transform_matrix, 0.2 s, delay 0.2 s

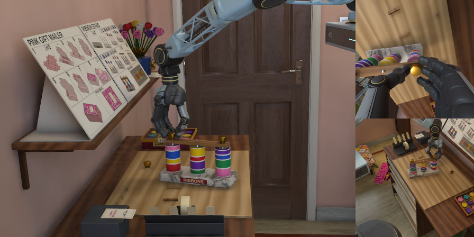R 760 -15 191, 0 0 -100, 82 -57 0, 27, tips 0 -24 176, 30 17 177, 0 26 179, -30 17 177. Camera 799 1703 680, -3 -97 -25, -100 5 -4
matrix: 0.566 0.825 0.002 0.760 0.825 -0.566 -0.001 -0.015 0.000 0.003 -1.000 0.191; gripper: 0.027; thumb: 0.000 -0.024 0.176; index: 0.030 0.017 0.177; middle: 0.000 0.026 0.179; ring: -0.030 0.017 0.177

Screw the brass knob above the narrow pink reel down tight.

matrix: 0.155 0.988 0.003 0.759 0.988 -0.155 -0.001 -0.017 0.000 0.003 -1.000 0.190; gripper: 0.036; thumb: 0.000 -0.030 0.176; index: 0.030 0.025 0.177; middle: 0.000 0.032 0.178; ring: -0.030 0.025 0.177
